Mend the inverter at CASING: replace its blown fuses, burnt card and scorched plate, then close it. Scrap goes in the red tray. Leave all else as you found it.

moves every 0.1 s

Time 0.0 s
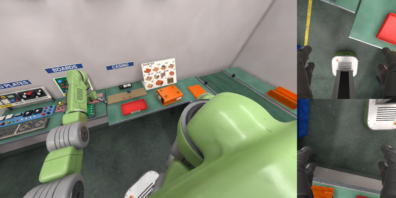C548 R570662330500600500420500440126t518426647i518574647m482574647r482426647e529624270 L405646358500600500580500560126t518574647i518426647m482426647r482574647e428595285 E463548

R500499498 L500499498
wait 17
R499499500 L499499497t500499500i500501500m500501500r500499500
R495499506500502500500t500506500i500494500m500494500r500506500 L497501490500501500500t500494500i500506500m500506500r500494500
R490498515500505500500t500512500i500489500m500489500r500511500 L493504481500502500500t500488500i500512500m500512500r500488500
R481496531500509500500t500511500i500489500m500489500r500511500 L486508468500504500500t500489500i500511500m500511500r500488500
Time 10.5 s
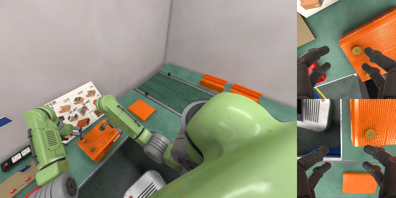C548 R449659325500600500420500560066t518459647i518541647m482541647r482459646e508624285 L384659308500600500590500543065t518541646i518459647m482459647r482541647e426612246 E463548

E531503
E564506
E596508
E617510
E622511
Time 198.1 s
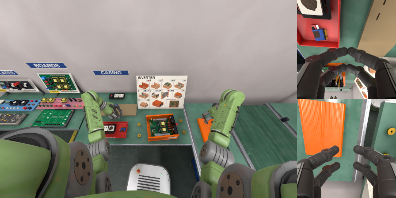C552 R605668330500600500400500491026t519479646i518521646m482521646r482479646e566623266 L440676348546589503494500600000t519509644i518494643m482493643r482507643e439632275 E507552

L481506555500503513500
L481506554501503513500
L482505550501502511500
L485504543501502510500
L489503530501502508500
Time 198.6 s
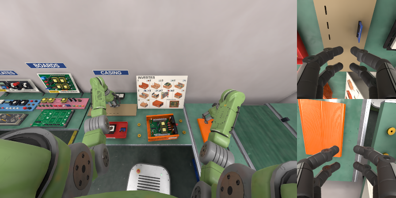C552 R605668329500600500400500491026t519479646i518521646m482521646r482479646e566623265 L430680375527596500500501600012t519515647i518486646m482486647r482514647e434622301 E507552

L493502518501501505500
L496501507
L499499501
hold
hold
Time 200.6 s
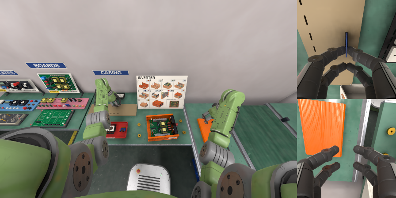C552 R605668329500600500400500491026t519479646i518521646m482521646r482479646e566622265 L429690380522598500500500600000t519507647i518493646m482495646r482506646e434623306 E507552

Lt500479487i500531480m500530480r500470480
Li500529482
Li500530481
hold
Lm500529481
L500496498
L500492498
L500490499
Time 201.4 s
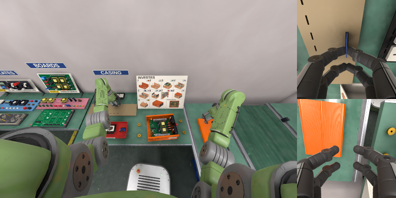C552 R605668329500600500400500491026t519479646i518521646m482521646r482479646e566622265 L429688380522598500500500600000t519506646i518494646m482496646r482505645e435623305 E507552

L500489499
L501485499
L500481499
L500486499
hold
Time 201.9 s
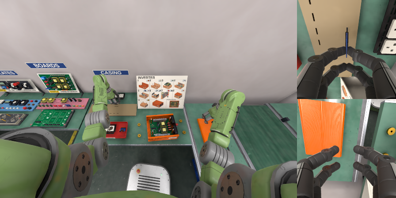C552 R605668329500600500400500491026t519479646i518521646m482521646r482479646e566623265 L429681380522598500500500600000t519506646i518494646m482496646r482505645e435621305 E507552

hold
L500499499
L501498498t500476485i500534476m500534476r500466477
L506495495t500469478i500543465m500542464r500458465
L512491491t500468477i500544463m500544462r500457463
L523484484i500544463r500457463
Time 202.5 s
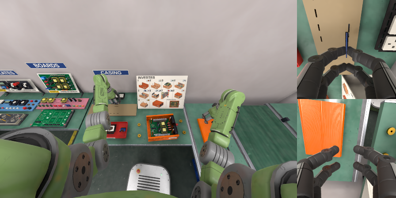C552 R605668329500600500400500491026t519479646i518521646m482521646r482479646e566622265 L431679378522598500500500600000t519505645i518494646m482496645r482505645e436621303 E507552

L533478478500499499500t500468477i500544462
L539475474
L542476472
L544480472499499499500
L545485471499498499500
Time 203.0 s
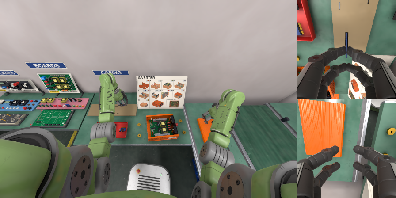C552 R605668330500600500400500491026t519479646i518521646m482521646r482479646e565622266 L452667366522597501498499600000t519505645i518494646m482496645r482505645e445625290 E507552

L546491470
L546496470499499499500
L547499469
L548500469499499499500
L548500469
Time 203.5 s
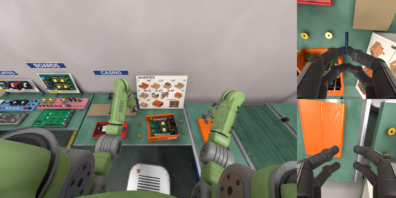C552 R605668330500600500400500491026t519479646i518521646m482521646r482479646e565622266 L477665350523597502495499600000t519505645i518494646m482496645r482505645e453630276 E507552

L548500469499499499500
L547500469500499499500
L547500469500499499500
L546501469499499499500
L543503471499499499500
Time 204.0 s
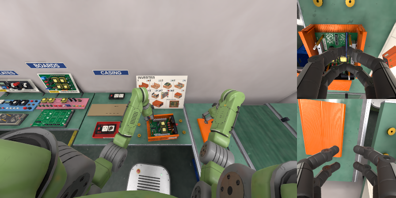C552 R605668330500600500400500491026t519479646i518521646m482521646r482479646e565622266 L503665333523597502493500600000t519505645i518494646m482496645r482505645e458635268 E507552

L533512478
L520522486500499499500
L509528494
L502528498
L499521499
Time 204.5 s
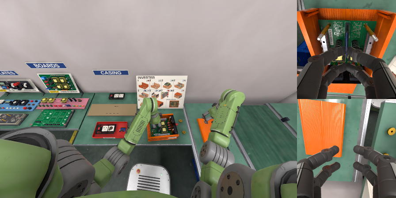C552 R605668330500600500400500491026t519479646i518521646m482521646r482479646e565623266 L514677326523597502492500600000t519505645i518494646m482496645r482505645e459641264 E507552

L499513499
L499506499
hold
hold
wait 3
L498499500
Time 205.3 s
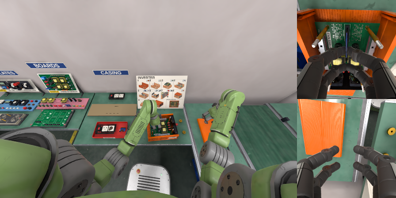C552 R605668330500600500400500491026t519479646i518521646m482521646r482479646e565623266 L514680326524597502492500600000t519505645i518494646m482496645r482505645e458642263 E507552

hold
hold
hold
L499503499
L499507499499501499500
L498509499
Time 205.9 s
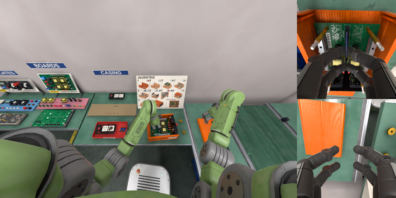C552 R605668330500600500400500491026t519479646i518521646m482521646r482479646e565623266 L513682327524597501493501600000t519505645i518494646m482496645r482505645e458643263 E507552

L498508500
L499505499
L499501499500500500500
hold
hold
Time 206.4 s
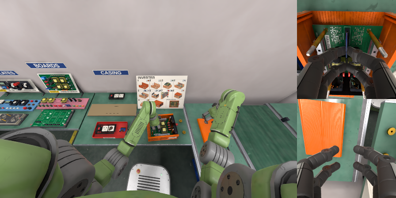C552 R605668330500600500400500491026t519479646i518521646m482521646r482479646e565623266 L513684327524597501493501600000t519505645i518494646m482496645r482505645e458643263 E507552

L499501500500500501500
L499503500500500502500
L500503500
hold
L499501499
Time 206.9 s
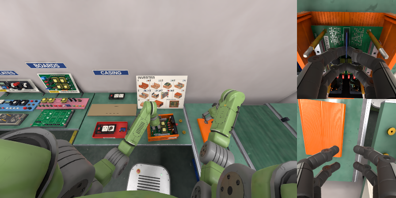C552 R605668330500600500400500491026t519479646i518521646m482521646r482479646e565623266 L513685327523597500493501600000t519505645i518494646m482496645r482505645e458643264 E507552

L499502499
L498505499
L498508498
hold
hold
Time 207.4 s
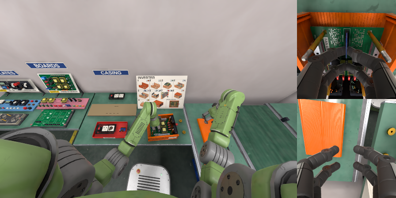C552 R605668330500600500400500491026t519479646i518521646m482521646r482479646e565623266 L513687327523597501493501600000t519505645i518494645m482496645r482505645e458644264 E507552

hold
L498507498
L498510498500499499500
L497511497
L497513497
hold
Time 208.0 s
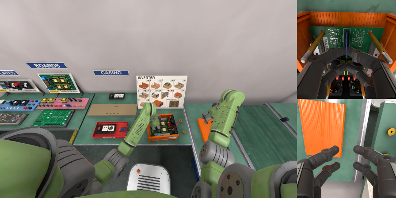C552 R605668330500600500400500491026t519479646i518521646m482521646r482479646e565623267 L513687328524597502492500600000t519505645i518494645m482496645r482505645e458644264 E507552

hold
R492499503500499500500t500501500i500499500m500499500r500501500 L498508498t500475484i500536475m500536474r500465475
R483497507500497500500t500505499i500491498m500491498r500509498 L498504499t500491495i500514493m500514493r500486493
R469495512500494500500t500500501i500499500m500499500r500501500 L499499499t500501500i500500501m500500501r500500501
R457494515500491500500t500506498i500490497m500490497r500510497 L499494499t500501500i500499500m500499500r500501500
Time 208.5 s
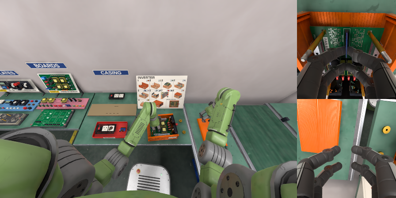C552 R598667333500600500401500486019t519482646i518516645m482516645r482483645e563622267 L513687327523597501492501600000t519506645i518493646m482495646r482505646e458644263 E507552

R449493517500490500500t500498501i500503501m500504501r500497501 L499486500t500501500i500499500m500499500r500502500
R447492518500489500500 L499476500500498500500t500498499i500502499m500502499r500498499
R447493518500489500500i500506502m500506502 L495465500497487501500t500502499i500499499m500499499r500501499
R447493518500489501500 L489461502494475501500t500509501i500492500m500490500r500508500
R447493519500489501500 L474473508492468502500t500516501i500485500m500484500r500515500
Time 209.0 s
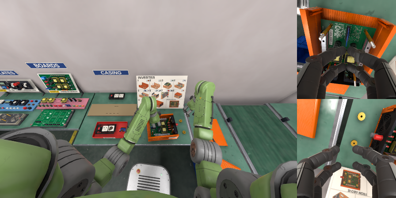C552 R570664343501600500406500467023t519480647i518519646m482520646r482481646e554621271 L511673328522597501473505596004t519510645i518490646m482491646r482509646e459640266 E507552

R447493520501489501500 L459488514492465502500t500519501i500481501m500480500r500519501
R446493520501489500500 L449497517492464502500t500519501i500480501m500480501r500520501
R447493518500490500500 L444500517492464502500t500518500i500481500m500481500r500520500
R453493516500491501500 L442500517493464503500t500514500i500484500m500484500r500516500
R461494513501492501500 L442499517494464503500i500490500
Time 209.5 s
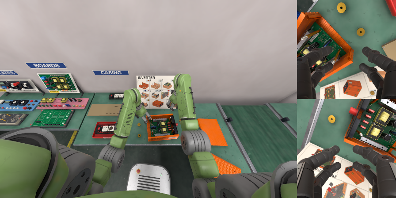C552 R543660354501600499414500449024t519480647i518520647m482520647r482481646e546618279 L485670337518598501419515557060t519539647i518463647m482463647r482537646e455638267 E507552

R474496509501494501500 L441500516494463503500m500495500
R485497505 L440500515494463503500
R493499501500499501500 L439499513494464503500
R498499500 L438499512495464503500
L438500510495464504500
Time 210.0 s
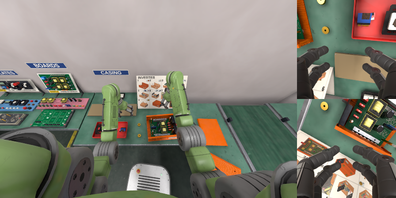C552 R534659357500600500417500444024t519480647i518520647m482520647r482481646e542616283 L452670345514599501401514491068t519542647i518458647m482458647r482542646e448636273 E507552

Re500495498 L437500508495463504500e485478509
L438500507496463503500
R501499498 L440500506497464503500
L442502504497464504500
L446505503497463504500
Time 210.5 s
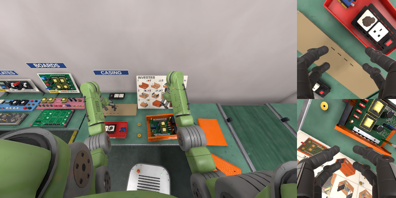C552 R534659357500600500417500444024t519480647i518520647m482520647r482481646e543616283 L418671349509600500430507429068t519542647i518458647m482458647r482542646e438630280 E507552

L452508502498463503500
L457510501498464503500
L460512501498464503500
L461514500498463504500
L462514500499464504500
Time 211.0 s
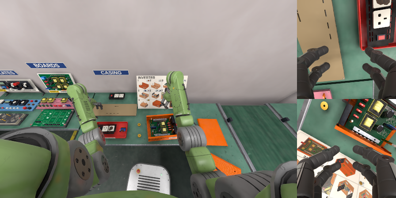C552 R534659357500600500417500444024t519480647i518520647m482520647r482481646e543616282 L394677350505600500492500400068t519542647i518458647m482458647r482542646e429634286 E507552

L463514500500464503500
L467513501500468503500
L473511500500473503500
L482507500500480502500
L490503500501488501500
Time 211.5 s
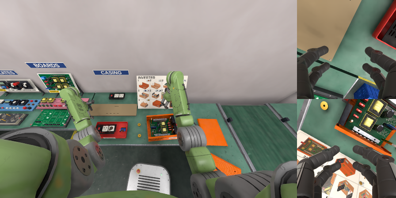C552 R534659357500600500417500444024t519480647i518520647m482520647r482481646e543616282 L377684351501600499545499411068t519542647i518458647m482458647r482542646e421634289 E507552

L496501499501495501500
hold
L501499499
hold
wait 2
R502499498 L502498499
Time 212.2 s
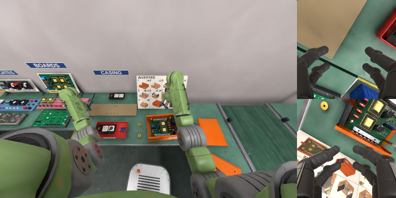C552 R534659357500600500417500444024t519480647i518520647m482520647r482481646e543616282 L376685351500600500549500413068t519542647i518458647m482458647r482542646e421634289 E507552

R503499498 L503498498
hold
hold
R501500499 L501499499
hold
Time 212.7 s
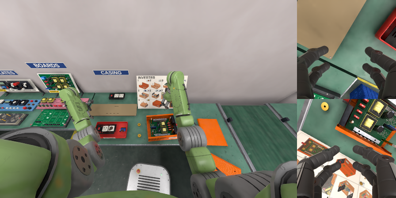C552 R535659357500600500417500444024t519480647i518520647m482520647r482481646e543616282 L376684351500600500549500413068t519542647i518458647m482458647r482542646e421634289 E507552

B500502497
B500506487
B500512472
B500518458
B500523447
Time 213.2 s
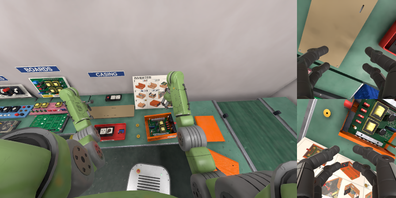C552 R534659357500600500417500444024t519480647i518520647m482520647r482481646e542616283 L376684351500600500549500413068t519542647i518458647m482458647r482542646e420634289 E507552

B500527437
B500530431
B500531428
B500530429
B500529432
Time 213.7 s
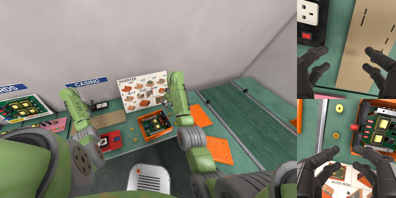C552 R535659357500600500417500444024t519480647i518520647m482520647r482481646e544616283 L376684351500600500549500413068t519542647i518458647m482458647r482542646e421634289 E507552

B500526438
B500522448
B499517460
B499511473
B500505487
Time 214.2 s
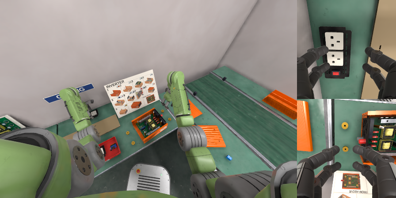C552 R535659357500600500417500444024t519480647i518520647m482520647r482481646e544616282 L377685351500600500549500413068t519542647i518458647m482458647r482542646e422634288 E507552

hold
hold
hold
hold
hold
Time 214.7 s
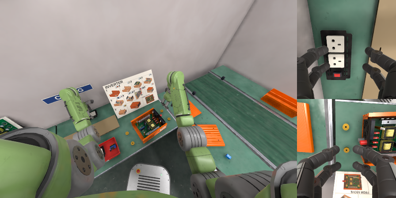C552 R535659357500600500417500444024t519480647i518520647m482520647r482481646e543616282 L376684351500600500549500413068t519542647i518458647m482458647r482542646e421634289 E507552

L493511505
L489522510500499500500
L492521507
L499515501
L504507494
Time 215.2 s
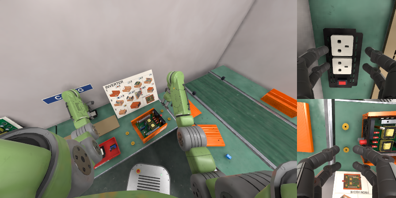C552 R535659357500600500417500444024t519480647i518520647m482520647r482481646e543616282 L373693353501600500550499413068t519542647i518458647m482458647r482542646e419633291 E507552

L507500489
L506495490
L504492493
L502485497
L500481500
